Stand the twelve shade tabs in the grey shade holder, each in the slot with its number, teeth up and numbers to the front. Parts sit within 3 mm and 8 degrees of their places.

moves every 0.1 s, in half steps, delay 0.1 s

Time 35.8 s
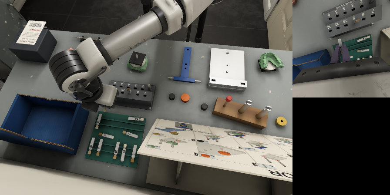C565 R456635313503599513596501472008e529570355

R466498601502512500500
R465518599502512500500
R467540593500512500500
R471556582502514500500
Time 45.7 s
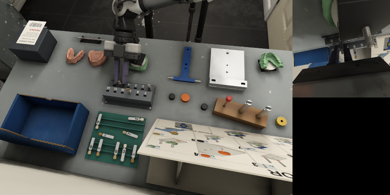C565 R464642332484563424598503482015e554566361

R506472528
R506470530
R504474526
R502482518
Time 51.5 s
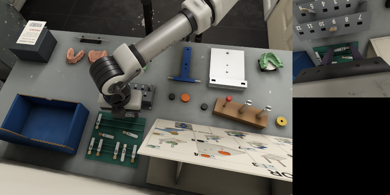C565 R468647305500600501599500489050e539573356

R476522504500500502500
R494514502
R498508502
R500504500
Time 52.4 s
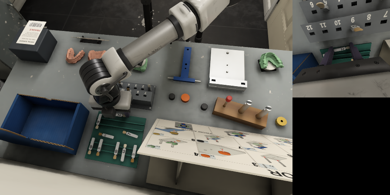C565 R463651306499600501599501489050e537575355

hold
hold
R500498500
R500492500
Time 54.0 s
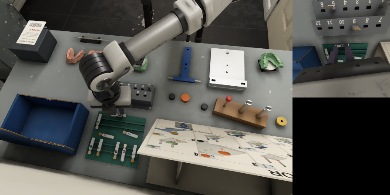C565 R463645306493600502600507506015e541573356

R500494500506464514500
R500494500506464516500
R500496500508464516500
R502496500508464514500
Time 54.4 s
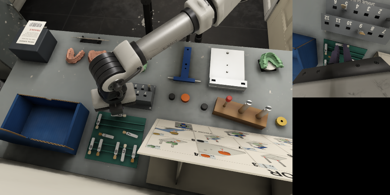C565 R463644306482598503594516531013e546574357

R500496500510464514500
R502496500510464514500
R502496498510464514500
R502496498512464514500
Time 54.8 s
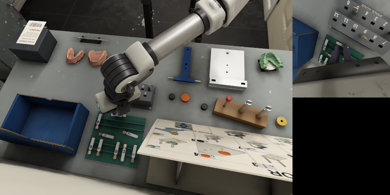C565 R463643306473596504581521554013e550576358

R500496498514464514500
R502498498514466514500
R504498498514466514500
R502498498514466514500
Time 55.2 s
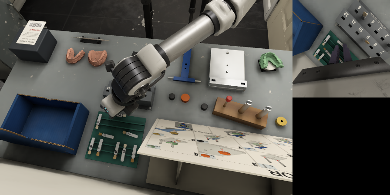C565 R464643306463593505563521574013e555578360

R502500498516466514500
R502502498518468514500
R504504498518468514500
R504502498518468514500
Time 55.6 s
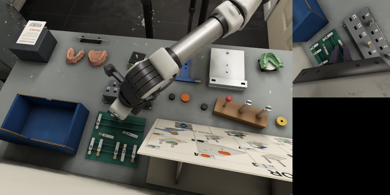C565 R464643305453588506543516589013e559581361

R502504498520468514500
R502506498520468514500
R502508496520470512500
R502508498520474512500
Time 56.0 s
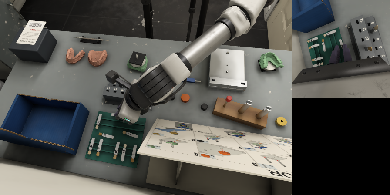C565 R464644305444583507521506598013e562585363

R502512498516480510500
R502516498508488506500
R502512498
R500506500500498500500
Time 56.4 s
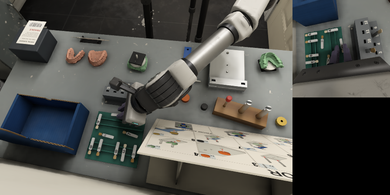C565 R465646304440579507511499599013e563588364

R500502500
hold
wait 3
R496504502
R492508504500502500500
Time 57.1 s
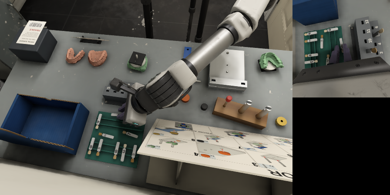C565 R465646304440580507511499599013e563588364

R490514504
R494514502
R498512500
R500508500
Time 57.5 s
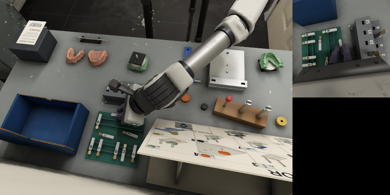C565 R463649305440580508512499599013e562590363

hold
R500502500
hold
hold
R500502500500500500487
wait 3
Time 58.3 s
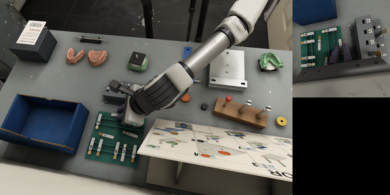C565 R463649305440579507511500599009e563590363

hold
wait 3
R500490500
R500476500498500500500
R502458504490506498500
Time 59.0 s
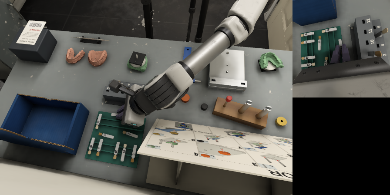C565 R463648305440580507511499599008e563589363

R504450510480512496500
R506452512472516496500
R506458512468516496500
R508464512466518495500
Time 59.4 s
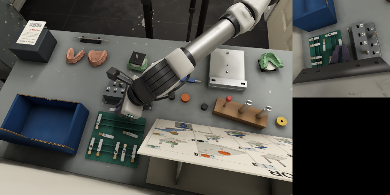C565 R464639307442581500519514597008e567582366

R508464512464520493500
R510466514466520491500
R510468516466518491500
R510468516468518488500
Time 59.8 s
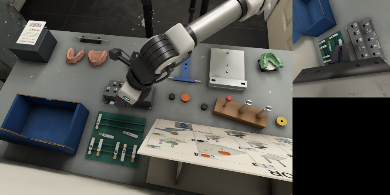C565 R466632309445583487533535588008e572575369

R512470516468520488500
R512472516468520486500
R512476518468520486500
R512478518468518484500
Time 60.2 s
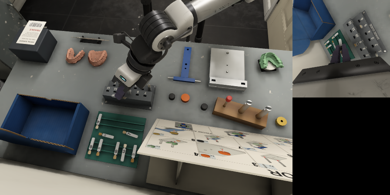C565 R468626312450583475547550573008e576567373

R514480518470518484500
R514484518470518482500
R514488518470520482500
R514494518472518480500
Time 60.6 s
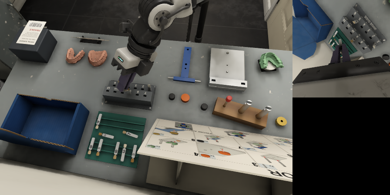C565 R471623316455581463561558553008e578559377

R516498518472518478500e508482514
R516500516472518478500e512500510
R516504516472518478500e512502510
R514506516472516476500
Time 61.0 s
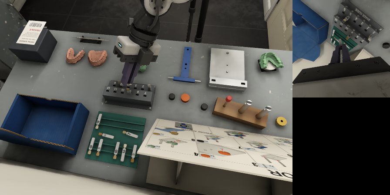C565 R474622319460579453575557533008e580558380

R514510516474516476500
R514512516474516474500e506500502
R516516514474516474500e506524496
R514520512476516472500e502520492
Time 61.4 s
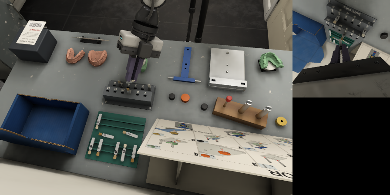C565 R477624323467575442587548513008e581557380

R514522512476514472500e492502492
R514524512476514470500
R512524512476514470500
R512524508478514470500
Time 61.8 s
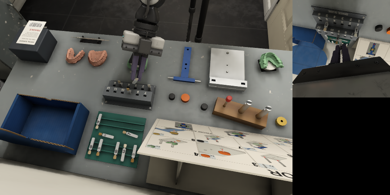C565 R480628325475569433595531497008e578557378

R510524508480514470500e484512482
R510526508480512470500e486530478
R508528508482510472500e486526478
R508526506486506480500e484516482
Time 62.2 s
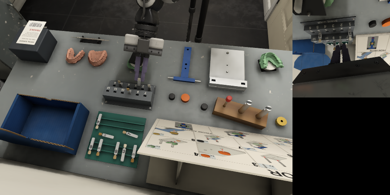C565 R482633327482563425598510485008e575561374

R506522504492504488500e488510488
R502516502498502494500e494508492
R500510500
hold
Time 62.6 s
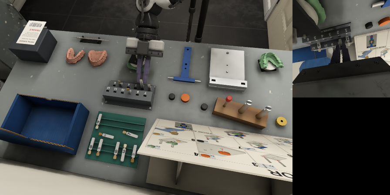C565 R483637327484561422598502481008e573562373

hold
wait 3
R500502500
R500504500
R500506500
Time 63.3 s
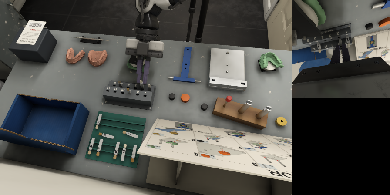C565 R483638327484561422598502482008e574563372

R500508500
R500508500
R500510500
R500512500
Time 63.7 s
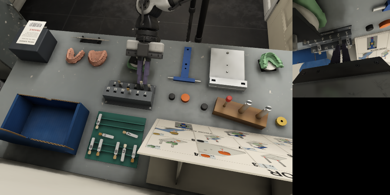C565 R483639327484561422598502482008e573564372

R500516502
R500514502
R500512500
R500506500
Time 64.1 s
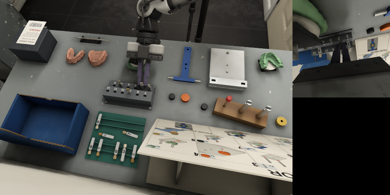C565 R483642328484561422598502482008e573566371

hold
hold
R500500500500500500510
R500500500500500500505
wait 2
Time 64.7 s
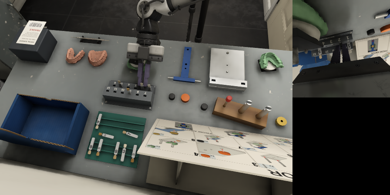C565 R483643327484561422598502482010e573566371

hold
hold
hold
hold
